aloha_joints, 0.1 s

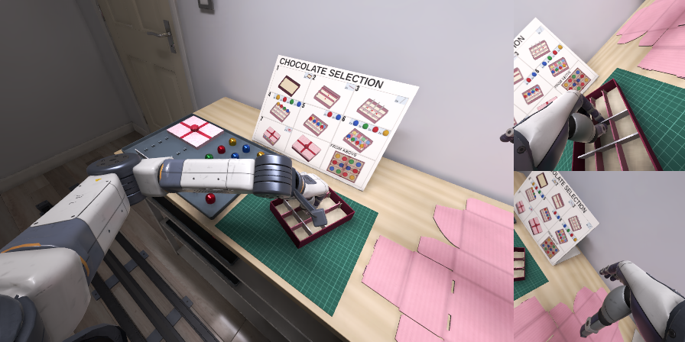R joints 112 72 -77 117 -95 91 -136, 476 -319 272, 0 0 -100, 100 0 0, 96, tips 15 -12 123, 21 106 124, 4 106 125, -13 107 122, -28 104 102. L joints 67 30 -77 119 41 -70 49, 484 -26 22, 9 -7 -99, -76 64 -11, 0, tips 16 -39 125, 16 -54 126, 7 -44 69, -10 -41 61, -21 -40 55. Torso joints 570. Base. Head 15 44. Camera 129 22 483, 69 19 -70, 26 -96 0
[1.175, 0.527, -1.352, 2.081, 0.723, -1.217, 0.849, 0.00, 0.016, -0.039, 0.125, 0.016, -0.054, 0.126, 0.007, -0.044, 0.069, -0.010, -0.041, 0.061, -0.021, -0.040, 0.055, 1.953, 1.265, -1.341, 2.050, -1.650, 1.587, -2.366, 1.00, 0.015, -0.012, 0.123, 0.021, 0.106, 0.124, 0.004, 0.106, 0.125, -0.013, 0.107, 0.122, -0.028, 0.104, 0.102, 0.570, 0.000, 0.000, 0.000, 0.268, 0.773]

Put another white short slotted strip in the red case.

[1.175, 0.527, -1.353, 2.081, 0.723, -1.218, 0.849, 0.00, 0.016, -0.035, 0.125, 0.015, -0.058, 0.126, 0.007, -0.044, 0.069, -0.010, -0.041, 0.062, -0.021, -0.040, 0.055, 1.953, 1.265, -1.341, 2.050, -1.650, 1.587, -2.366, 1.00, 0.015, -0.012, 0.123, 0.021, 0.106, 0.124, 0.004, 0.106, 0.125, -0.013, 0.107, 0.122, -0.028, 0.104, 0.102, 0.570, 0.000, 0.000, 0.000, 0.268, 0.773]
